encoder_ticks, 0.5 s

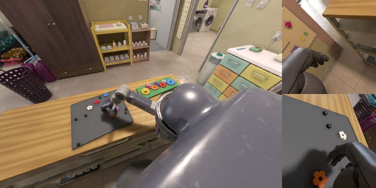R joints 67 35 -77 108 41 -75 -6, 466 -186 850, 0 0 -100, 87 49 0, 57, tips 15 11 124, 23 82 125, 6 83 125, -10 40 66, -22 39 60. L joints 106 4 -61 127 12 -92 -10, 331 410 875, 0 0 -100, -87 -50 0, 96, tips 15 12 123, 21 -106 124, 4 -106 125, -13 -107 122, -28 -104 102. Torso joints 560. Base. Head -50 48. Camera 84 -60 1420, 43 -51 -74, -76 -65 0
2814,2444,1168,3276,2514,1194,1976,57,15,11,124,23,82,125,6,83,125,-10,40,66,-22,39,60,3258,2095,1355,3489,2184,1000,1935,96,15,12,123,21,-106,124,4,-106,125,-13,-107,122,-28,-104,102,560,0,0,2048,1484,2592

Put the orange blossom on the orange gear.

2836,2417,1145,3258,2497,1220,1950,43,15,18,124,23,74,125,6,75,125,-10,40,65,-22,40,59,3258,2095,1355,3489,2184,1000,1935,96,15,12,123,21,-106,124,4,-106,125,-13,-107,122,-28,-104,102,560,0,0,2048,1484,2592
